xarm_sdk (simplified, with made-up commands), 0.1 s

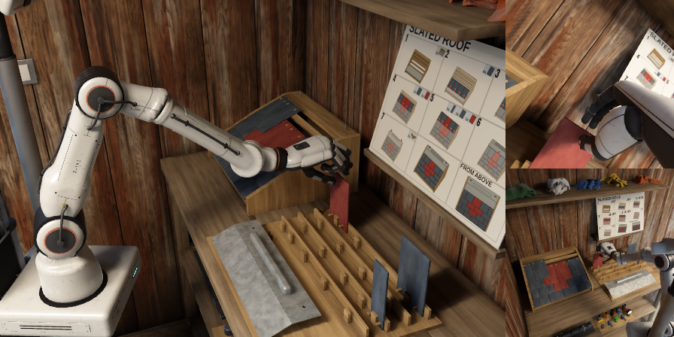R 746 318 188, 59 25 -77, 71 30 64, 22, tips 21 45 176, 33 88 178, 9 88 178, -14 57 94, -30 56 84. Base. Camera 647 -1070 928, -9 88 -46, 100 8 -4
arm.set_servo_cartesian([746.2, 318.5, 188.2, 140.1, -0.3, 113.1])
arm.set_gripper_position(140)
arm.move_thumb(21.4, 44.7, 176.5)
arm.move_index(33.2, 88.4, 178.2)
arm.move_middle(9.2, 88.4, 178.2)
arm.move_ring(-14.0, 57.3, 94.0)
arm.move_little(-30.0, 55.7, 84.4)
base.move(0.0, 0.0, 0.0)

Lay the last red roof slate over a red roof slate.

arm.set_servo_cartesian([751.5, 320.3, 164.7, 140.0, -0.3, 113.0])
arm.set_gripper_position(141)
arm.move_thumb(21.5, 44.5, 176.4)
arm.move_index(33.2, 88.5, 178.2)
arm.move_middle(9.4, 88.5, 178.2)
arm.move_ring(-14.1, 57.3, 93.2)
arm.move_little(-30.5, 55.5, 84.6)
base.move(-0.1, 0.0, 0.0)
